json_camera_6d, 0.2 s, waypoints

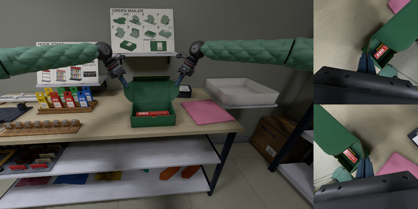R 122 -124 758, -42 74 52, 51 -28 81, 2. L -178 -110 741, 41 71 57, 63 24 -74, 2. Base. Head -5 29. Camera 458, 0 -87 -49
{"right": {"position": [0.122, -0.124, 0.758], "rotation": [-0.746, -0.613, 0.261, 0.513, -0.280, 0.811], "gripper": 0.002}, "left": {"position": [-0.178, -0.110, 0.741], "rotation": [0.665, -0.661, 0.347, 0.626, 0.240, -0.742], "gripper": 0.002}, "base": [0.000, 0.000, 0.000], "head": [-0.081, 0.500]}

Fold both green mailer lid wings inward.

{"right": {"position": [0.111, -0.113, 0.745], "rotation": [-0.572, -0.702, 0.425, 0.755, -0.248, 0.607], "gripper": 0.000}, "left": {"position": [-0.164, -0.103, 0.727], "rotation": [0.465, -0.738, 0.489, 0.839, 0.191, -0.510], "gripper": 0.000}, "base": [0.000, 0.000, 0.000], "head": [-0.082, 0.499]}
